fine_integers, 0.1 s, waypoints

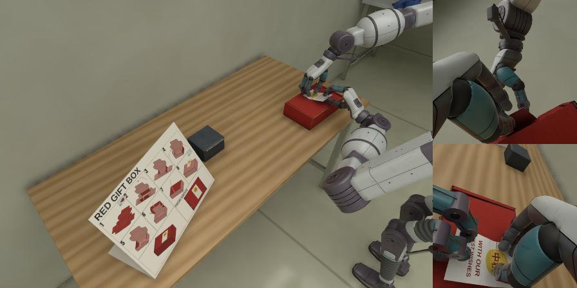R 710 -14 874, -1 -1 -100, 34 94 -1, 22, tips 22 36 153, 30 78 154, 6 79 153. L 622 -20 889, 91 -1 -40, -40 1 -91, 10, tips 22 -42 152, 29 -71 154, 6 -74 153. Base. Camera 144 1055 1697, 54 -43 -72, -65 -76 -4
71024,-1360,87441,-5438,-30877,102,2160,2218,3637,15277,2996,7819,15361,635,7856,15336,62220,-2035,88857,-15000,15181,-9872,1026,2163,-4216,15240,2876,-7145,15353,561,-7420,15344,0,0,0

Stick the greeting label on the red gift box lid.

70960,-1433,86322,-5509,-30879,4,2320,2069,3662,15274,2993,8110,15455,618,7966,15383,60358,-2162,88980,-15138,15326,-9773,0,2163,-5016,15039,2879,-7136,15354,561,-7477,15361,-37,1,-1
